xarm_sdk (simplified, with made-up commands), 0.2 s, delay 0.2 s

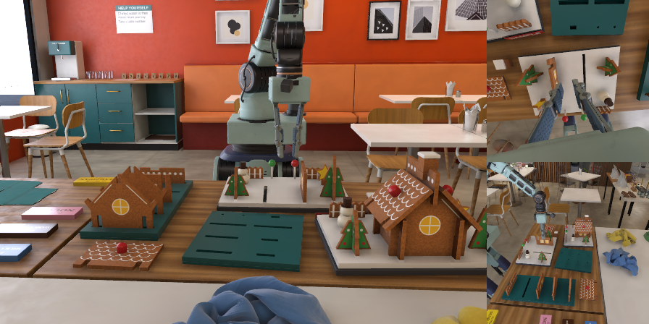R 476 86 147, 0 0 -100, 14 -99 0, 25. Base. Camera 1571 32 382, -97 -5 -24, -5 100 -1
arm.set_servo_cartesian([476.0, 85.7, 147.3, -180.0, 0.1, 8.2])
arm.set_gripper_position(154)
base.move(0.0, 0.0, 0.0)

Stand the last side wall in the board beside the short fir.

arm.set_servo_cartesian([486.6, 6.4, 142.9, -179.9, 0.1, 25.6])
base.move(-0.1, -0.1, 0.0)
